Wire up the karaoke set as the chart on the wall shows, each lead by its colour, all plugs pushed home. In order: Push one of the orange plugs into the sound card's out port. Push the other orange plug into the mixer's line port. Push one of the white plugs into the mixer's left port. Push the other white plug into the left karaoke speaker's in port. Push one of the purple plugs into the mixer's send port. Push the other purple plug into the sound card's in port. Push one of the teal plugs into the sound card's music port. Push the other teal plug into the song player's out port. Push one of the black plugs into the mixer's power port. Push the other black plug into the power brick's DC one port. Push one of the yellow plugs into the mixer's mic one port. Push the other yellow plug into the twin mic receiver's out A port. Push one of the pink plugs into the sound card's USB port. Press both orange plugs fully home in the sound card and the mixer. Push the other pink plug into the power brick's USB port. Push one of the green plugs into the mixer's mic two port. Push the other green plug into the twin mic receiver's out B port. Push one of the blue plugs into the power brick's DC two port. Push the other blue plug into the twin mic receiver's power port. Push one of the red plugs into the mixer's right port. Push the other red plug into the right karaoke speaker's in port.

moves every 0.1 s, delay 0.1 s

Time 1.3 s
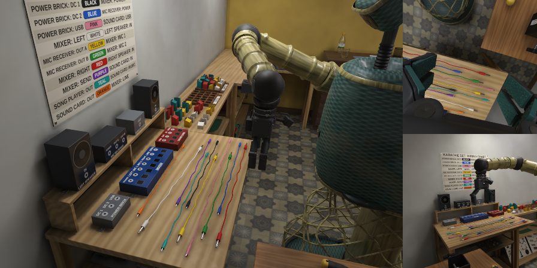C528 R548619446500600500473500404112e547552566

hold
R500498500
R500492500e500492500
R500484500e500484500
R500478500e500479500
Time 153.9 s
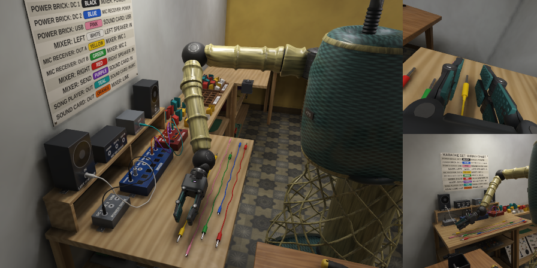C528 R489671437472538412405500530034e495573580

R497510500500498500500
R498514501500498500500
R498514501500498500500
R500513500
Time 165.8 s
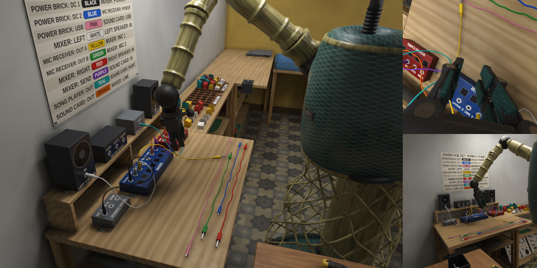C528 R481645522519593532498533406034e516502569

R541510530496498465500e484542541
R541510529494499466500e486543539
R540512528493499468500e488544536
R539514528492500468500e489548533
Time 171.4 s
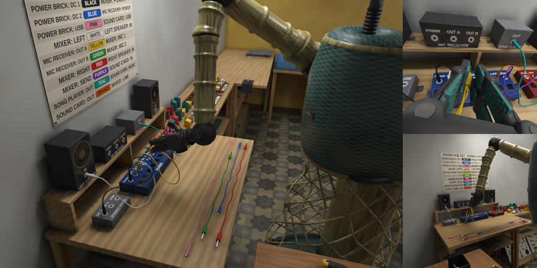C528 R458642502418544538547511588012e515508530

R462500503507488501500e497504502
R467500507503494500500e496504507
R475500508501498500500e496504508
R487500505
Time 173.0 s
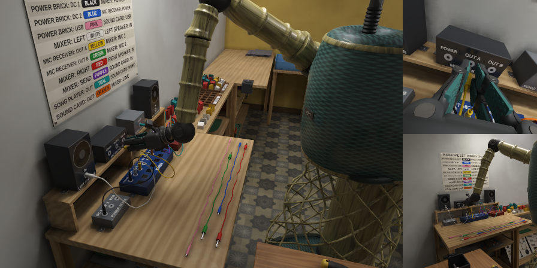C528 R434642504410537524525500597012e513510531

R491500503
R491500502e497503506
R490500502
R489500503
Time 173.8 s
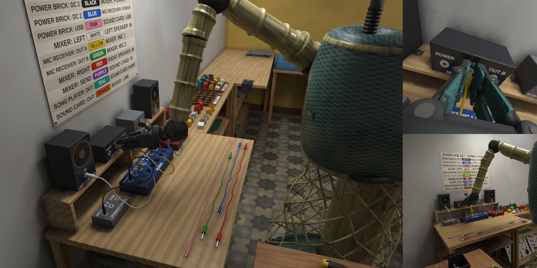C528 R428641505411538524525500597012e512512533

R489500503
R491500502
R492500502
R491500502
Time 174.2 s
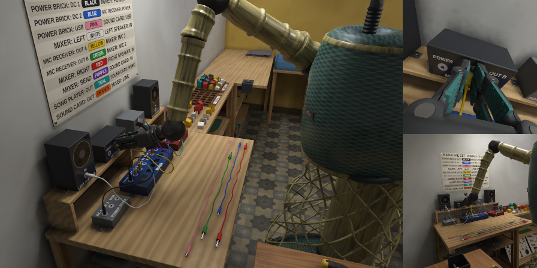C528 R426641506410538524525500597012e511512534

hold
R491500503
hold
hold
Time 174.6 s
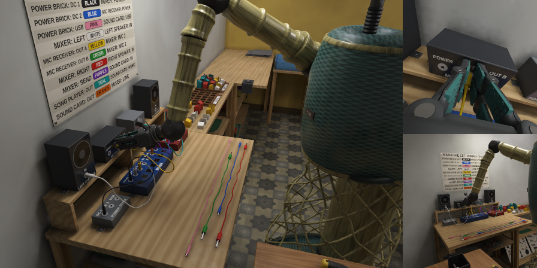C528 R426641506411538523525500597012e512512534

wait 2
R496500501
R501500499
R502500499
hold
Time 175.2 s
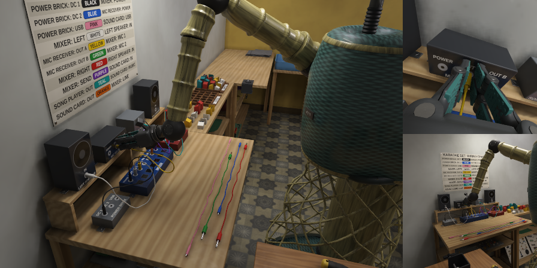C528 R426641506410538523525500597012e512512533

hold
hold
R501499500500500500510
R501499499500500500508
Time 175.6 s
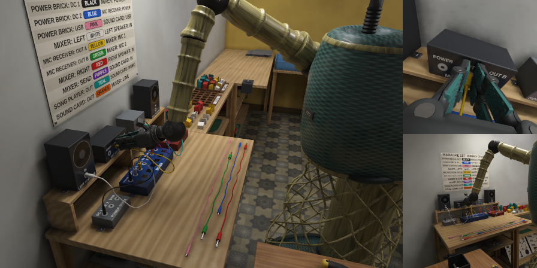C528 R426642506410537523525500597012e511512533

hold
R501500500
hold
hold
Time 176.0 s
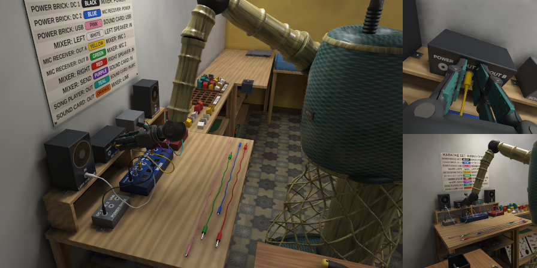C528 R426641506410537523525500597023e512512533

hold
hold
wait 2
R513495496500500500513e503494501
R527490493e509485498
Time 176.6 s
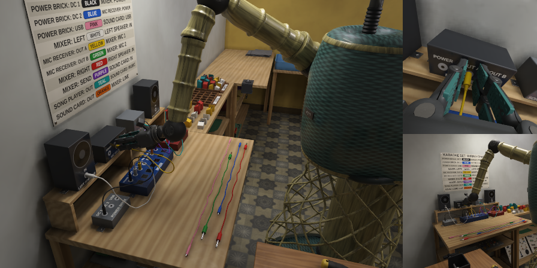C528 R427641506410537523525500597021e512512533

R541484491e514479495
R551482492500501499500e517476494
R559486500497506497500e517475499
R562491511494512496500e513479507
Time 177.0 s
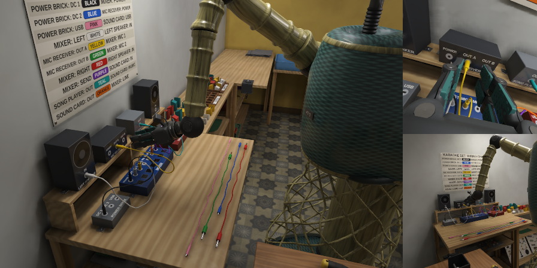C528 R446635503411538524526501597034e517504532

R560498525493518495500e507486513
R555504536493522495500e502493517
R551509543494524496500e498499519
R548511546495526497500e495503519
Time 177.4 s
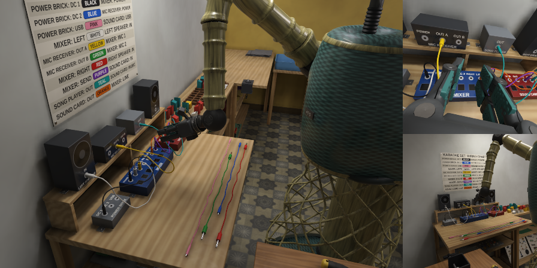C528 R471635515422547541551508586034e520497537

R547512548496527497500e493506520
R547513548497528497500e491509520
R546513548499529498500e490511520
R546512548501529498500e490513521
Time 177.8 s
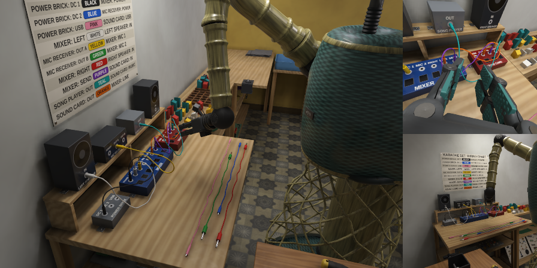C528 R488640533441553561576510564034e518499546

R545512548502528499500e490514522
R546512548503527499500e489516523
R546512548505527498500e489517524
R546512547506526497500e489519525
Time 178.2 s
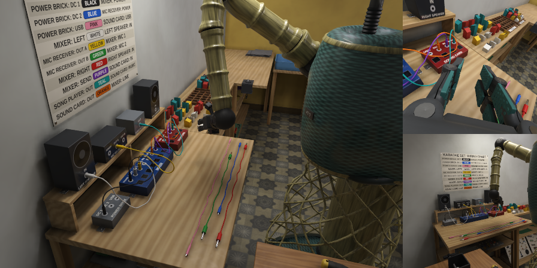C528 R507645554471552580595508530034e513505555

R547514547507525497500e488523525
R546515547508524496500e487526525
R545520545508522496500e486532525
R540525541507518496500e485537522
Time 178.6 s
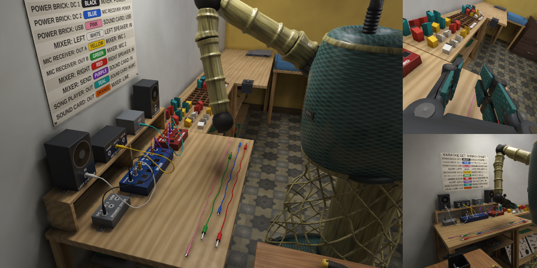C528 R526651574504545589600503495034e508514566

R533531533505512497500e484540516
R524534523e485540509
R514532513501502499500e488537502
R506526506e491528499
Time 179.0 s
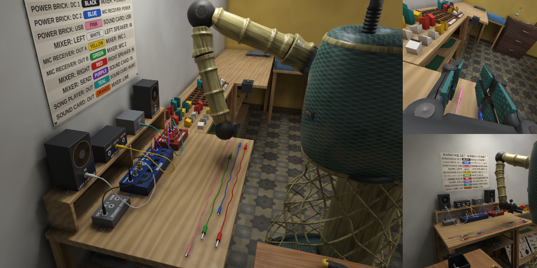C528 R541666590521537590597500477034e502530572

R502515502
hold
hold
hold
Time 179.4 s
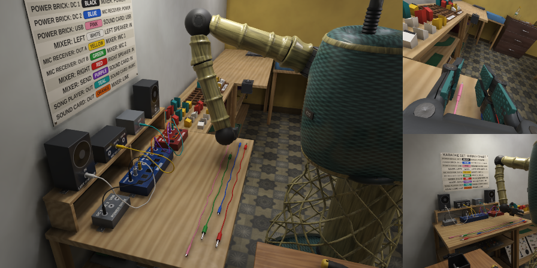C528 R542671591522537590597500476034e499538572

R498505500500500501484
R496510500500501501500
R496514500
R497515501500501500500e496515503
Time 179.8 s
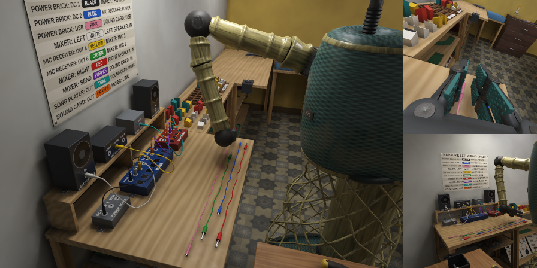C528 R540674591522537590597501476018e499540571

R499515501500501500500
R500512500
R500509499
R499507499
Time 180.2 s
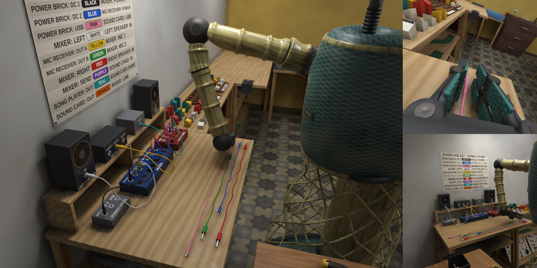C528 R540679591524537590597500474018e497546571

R500504500
hold
hold
R501501500499500500491
R501501500499500500491
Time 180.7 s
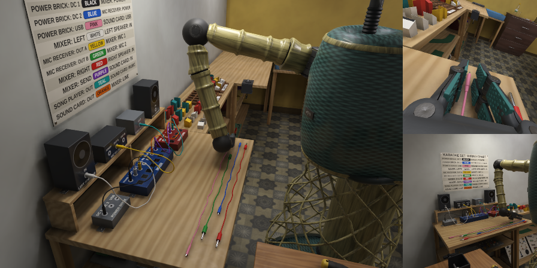C528 R540681591523537590597501475018e497548571

R501501500500500500492
hold
hold
hold
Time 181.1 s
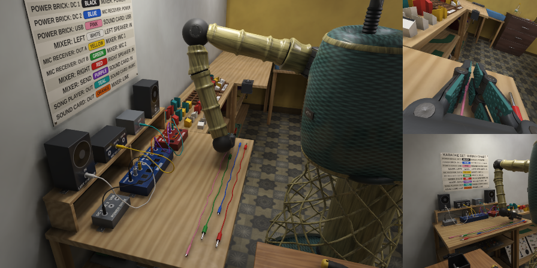C528 R540681591523537590597501475008e496548570

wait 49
R500500500
hold
hold
hold
R500500500500500500497
hold
hold
